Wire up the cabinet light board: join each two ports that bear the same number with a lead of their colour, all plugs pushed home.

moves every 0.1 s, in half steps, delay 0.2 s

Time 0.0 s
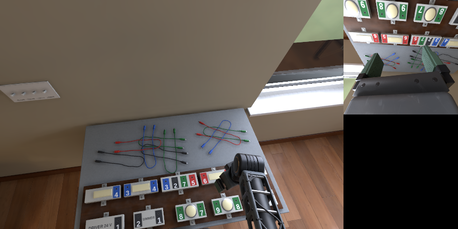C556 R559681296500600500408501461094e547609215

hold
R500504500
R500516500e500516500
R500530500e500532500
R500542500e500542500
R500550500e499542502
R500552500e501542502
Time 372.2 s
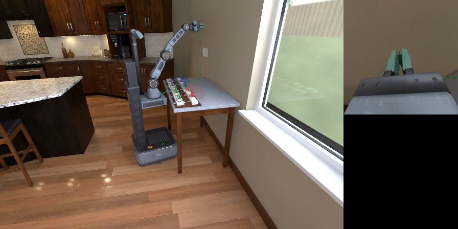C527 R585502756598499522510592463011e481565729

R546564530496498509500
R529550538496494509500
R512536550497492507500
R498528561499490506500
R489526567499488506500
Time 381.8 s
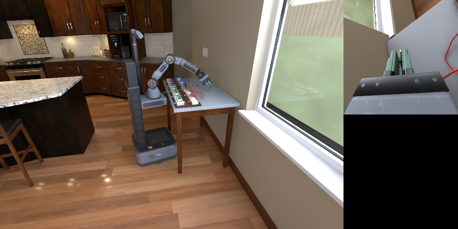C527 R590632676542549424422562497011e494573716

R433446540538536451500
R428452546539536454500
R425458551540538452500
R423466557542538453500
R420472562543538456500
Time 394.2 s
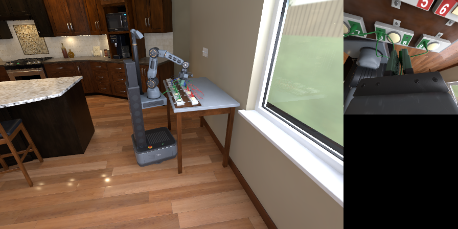C527 R519634690471595487553505415011e456555715

R489540486490504511500
R497524497
R498512499
hold
hold
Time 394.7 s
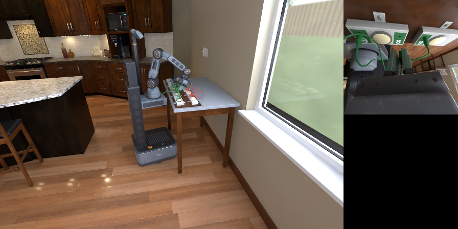C527 R514645684458588478547500412011e465558712

hold
R500516500497500505500
R501534498497500507500
R501536498497500505500
R498528499
R499522502
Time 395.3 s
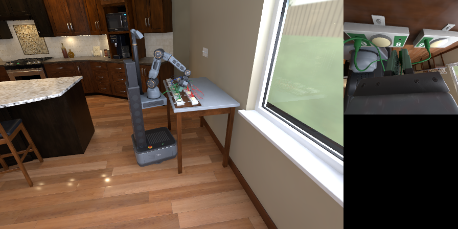C527 R514649683455586476547500412011e469559711

R502518501
R500518500
R498516499
R500512500
hold
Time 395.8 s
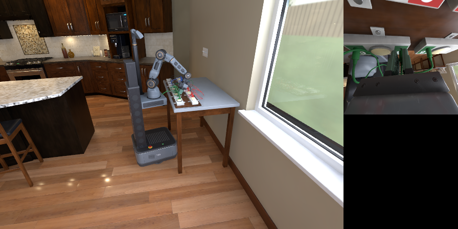C527 R514655683455586476547500412011e473560711

hold
R500510500501488498500
R500512500501476498500
R497514501501472498500
R497516501501476498500
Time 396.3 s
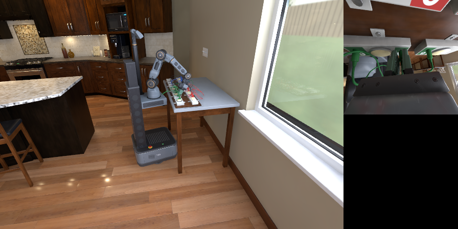C527 R514656683455585474550500413011e473561711

R500514500501496498500
R500514500503516499500
R501514498503526499500
R501514498501526498500
R500514500502516496500
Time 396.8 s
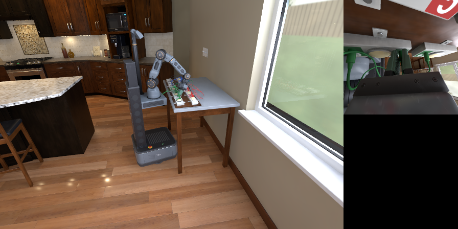C527 R514657684458585469558500419011e473560712

hold
hold
R500508500503502499510
R500502500
R499500502
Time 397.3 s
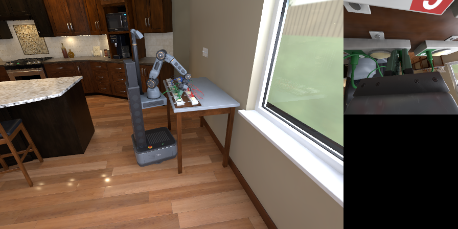C527 R514657683454585474548499412011e474561711

hold
R502494501
R504488500
R507476503
R509466504
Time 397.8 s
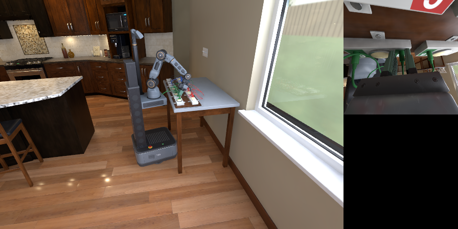C527 R515657683455586475547500412021e474561711

R511462505
R509464504
R507474503
R505484504
hold
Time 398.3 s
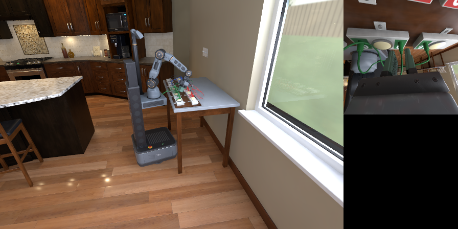C527 R517648684455586475547500412021e470559712

R500498500
hold
hold
R508486506502496496523
R520466514504488495500
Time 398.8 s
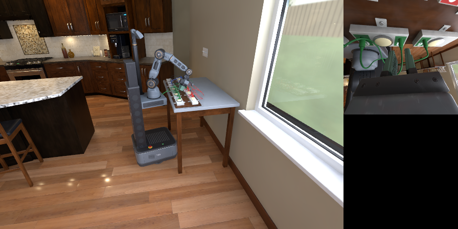C527 R517646685455586476547500412021e470559712

R537438526508478493500
R549414536512470488500
R553400542513466486500
R550404541512466488500
R539428531509474491500
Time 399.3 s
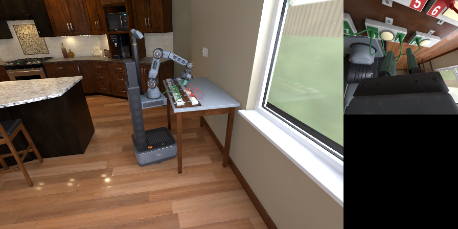C527 R526630692466591474563502422032e465557714

R522456519505484494500
R509480509
R503494503500498500500
hold
hold
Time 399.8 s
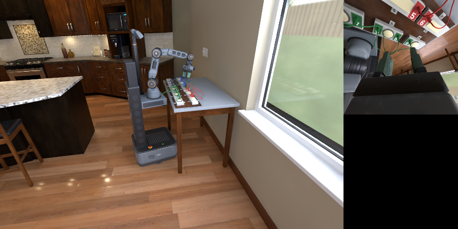C527 R533616698477594475575501434044e462557716

hold
hold
hold
hold
hold
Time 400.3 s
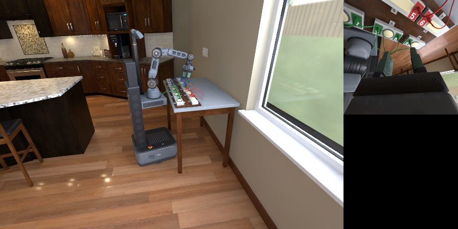C527 R533616698476594474576501435044e462557716

hold
hold
hold
hold
hold
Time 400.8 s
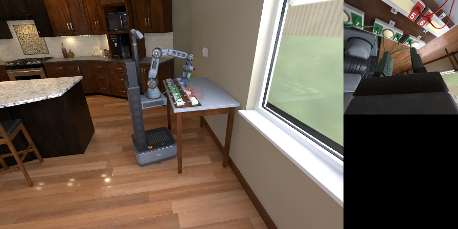C527 R533616698476594474576501435044e462557716

done
